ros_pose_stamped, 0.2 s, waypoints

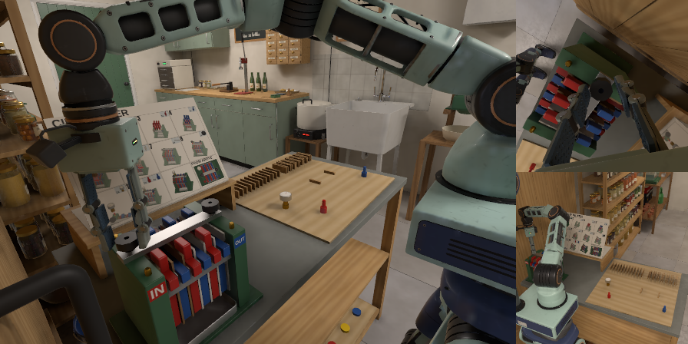R 443 445 233, 0 0 -100, 69 72 0, 44. Base. Camera 23 571 486, 63 -67 -38, -74 -67 -4
pose: {position: {x: 0.4427, y: 0.4448, z: 0.2328}, orientation: {x: 0.373, y: 0.928, z: -0.001, w: 0.001}}
gripper: {position: 0.0442}
base: {forward: 0.0000, left: 0.0000, turn_left: 0.000}

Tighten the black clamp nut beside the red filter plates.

pose: {position: {x: 0.4413, y: 0.4444, z: 0.2328}, orientation: {x: 0.137, y: 0.991, z: -0.001, w: 0.001}}
base: {forward: 0.0000, left: -0.0002, turn_left: 0.000}
